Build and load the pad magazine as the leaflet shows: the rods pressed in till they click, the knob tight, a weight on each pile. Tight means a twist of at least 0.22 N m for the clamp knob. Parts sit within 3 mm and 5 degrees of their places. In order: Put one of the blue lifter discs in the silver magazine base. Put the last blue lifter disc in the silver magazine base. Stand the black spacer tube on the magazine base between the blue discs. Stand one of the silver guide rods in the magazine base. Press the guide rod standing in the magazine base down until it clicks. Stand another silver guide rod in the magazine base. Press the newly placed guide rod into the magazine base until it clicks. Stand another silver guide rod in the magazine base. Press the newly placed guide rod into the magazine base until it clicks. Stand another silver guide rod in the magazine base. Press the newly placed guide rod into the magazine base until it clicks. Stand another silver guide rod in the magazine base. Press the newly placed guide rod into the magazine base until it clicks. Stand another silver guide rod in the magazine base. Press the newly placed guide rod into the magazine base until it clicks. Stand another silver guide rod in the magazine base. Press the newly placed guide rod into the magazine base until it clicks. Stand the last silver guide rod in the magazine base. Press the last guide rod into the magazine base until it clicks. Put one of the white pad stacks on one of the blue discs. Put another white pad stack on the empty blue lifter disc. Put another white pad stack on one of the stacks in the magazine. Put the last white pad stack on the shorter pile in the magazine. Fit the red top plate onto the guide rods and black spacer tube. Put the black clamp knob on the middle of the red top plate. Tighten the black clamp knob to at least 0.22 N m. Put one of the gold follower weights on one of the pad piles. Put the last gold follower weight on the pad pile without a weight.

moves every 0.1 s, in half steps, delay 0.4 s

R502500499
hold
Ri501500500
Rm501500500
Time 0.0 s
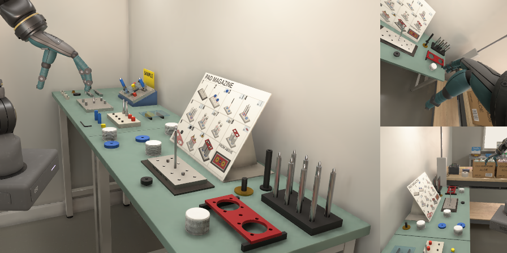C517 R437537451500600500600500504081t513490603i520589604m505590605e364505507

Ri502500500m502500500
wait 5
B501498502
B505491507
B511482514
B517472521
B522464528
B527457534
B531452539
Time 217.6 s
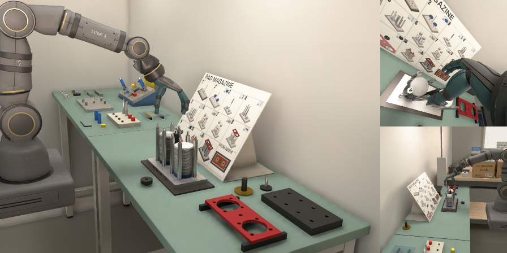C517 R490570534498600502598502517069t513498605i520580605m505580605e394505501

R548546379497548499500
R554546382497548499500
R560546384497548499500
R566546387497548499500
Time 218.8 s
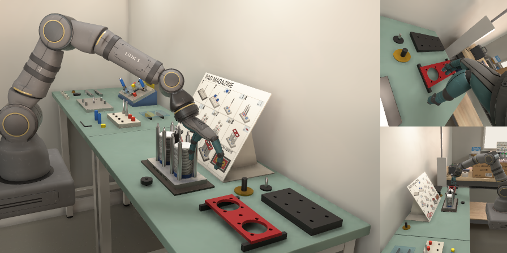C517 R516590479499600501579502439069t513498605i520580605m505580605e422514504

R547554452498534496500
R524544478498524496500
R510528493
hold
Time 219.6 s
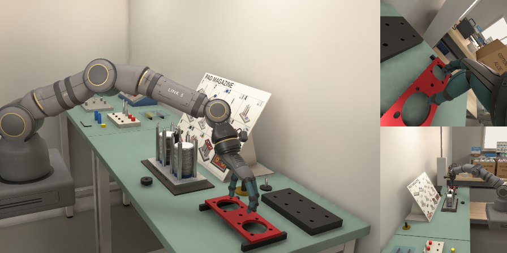C517 R536605457500600500546500411069t513498605i520580605m505580605e448541500

R502534499t500507501i500496501m500497500
R502550499t500502500i500499500m500499500
R502550499
R500536500
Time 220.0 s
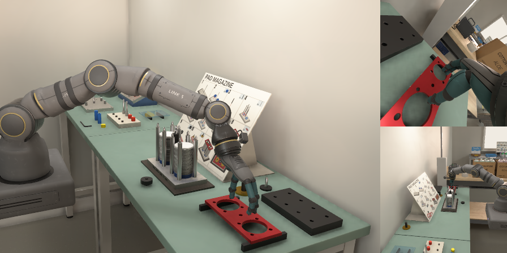C517 R537605456500600500546500411069t513498605i520580605m505580605e448541500

hold
Rt500499500
hold
hold
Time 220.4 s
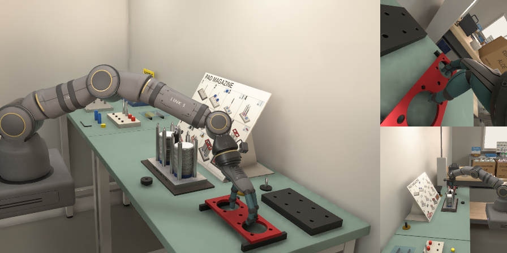C517 R537613456499600500546500411065t513501605i520578605m505579605e450544500

Rt500504500i500494500m500495500
hold
Rt500504500m500495500
Rt500504500i500495500m500495500
Rt500504500i500495500m500495500
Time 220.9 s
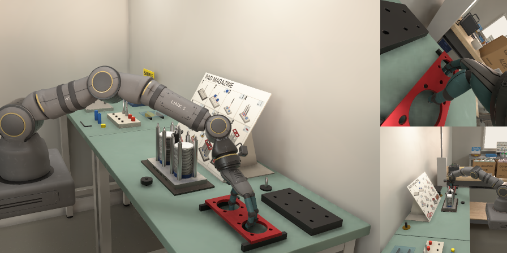C517 R537614456500600500546500411066t513500605i520579605m505579605e450545500

Rt500504500i500495500m500495500
Rt500504500i500501500m500495500
Rt500502500i500499500m500499500
Rt500509500i500495500m500497499
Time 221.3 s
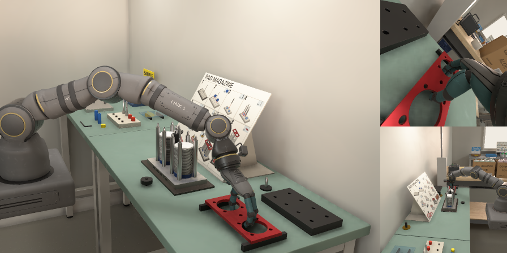C517 R537614456500600500546500411055t513505605i520572605m505572605e450545500

Rt501515499i499492500m500493499
Rt501517498i499491499m500492498
Rt501517498i499491499m500491498
Rt501517498i500491499
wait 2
R500478500
R500454500
R500416500
R499388503
R494370510
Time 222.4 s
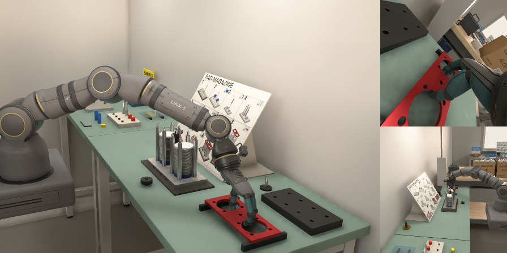C517 R537614456500600500546500411049t513508605i520569605m506569605e450545500

R486366521
R471382547e459436517
R456404574
R442434599
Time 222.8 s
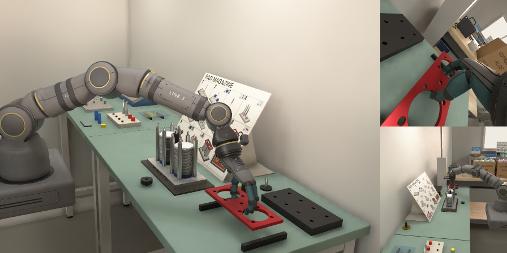C517 R537604456500600500546500411049t513508605i520569605m506569605e448541499

R433456611
R429472618
R428478619
R428480619
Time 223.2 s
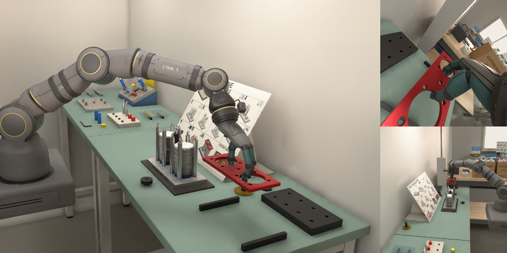C517 R533584463500600500546500411049t513508605i520569605m506569605e442531502

R429480620
R429482620
R429482620
R429482620
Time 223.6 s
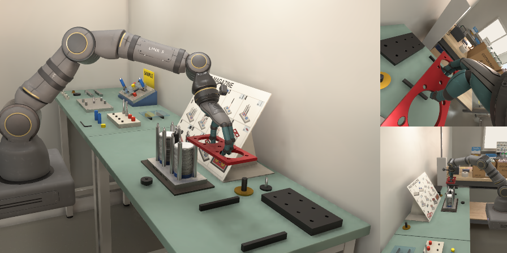C517 R522578481500600500546500411049t513508605i520569605m506569605e430520510

R429482620
R428482619
R431488612
R447506588
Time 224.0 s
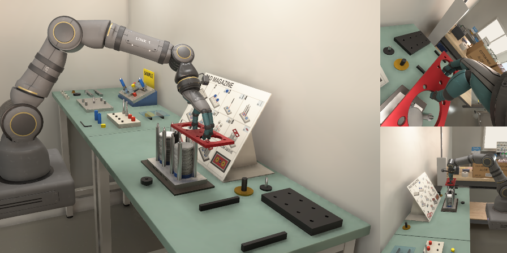C517 R511575501500600500546500411049t513508605i520569605m506569605e419514515

R466526559
R484528529
hold
hold
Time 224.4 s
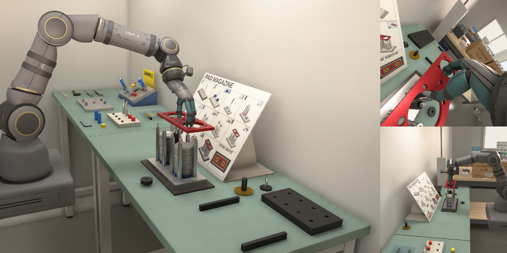C517 R499572520500600500546500411049t513508605i520569605m506569605e412511517

hold
hold
R501500497502500499500
R500502496
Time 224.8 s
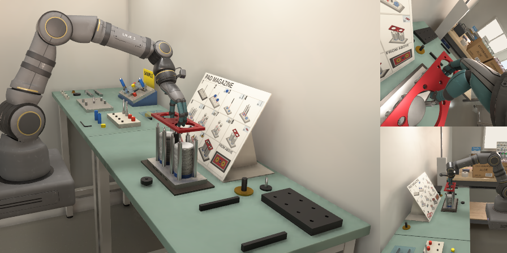C517 R495576527500600500546500411049t513508605i520569605m506569605e411511519

R499510494
R500520496
R501526497
R502530499
R500530500
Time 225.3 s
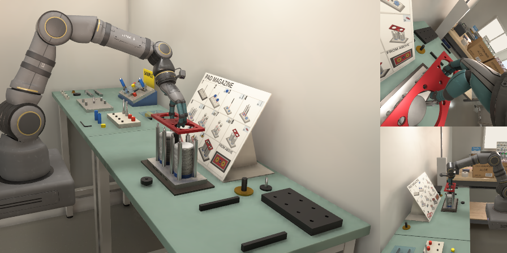C517 R495577527500600501546501411049t513508605i520569605m506569605e410511518

R499528498
R500520500
hold
hold
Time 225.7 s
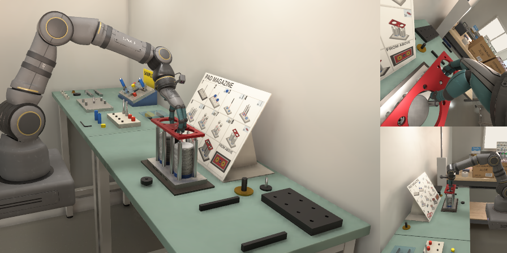C517 R495581527500600501546501411049t513508605i520569605m506569605e411511519

hold
R502500499502502499500t501513499i500494500m499494499
Rt500504500i500498500m500498500
Rt500499500i500501500m500501500
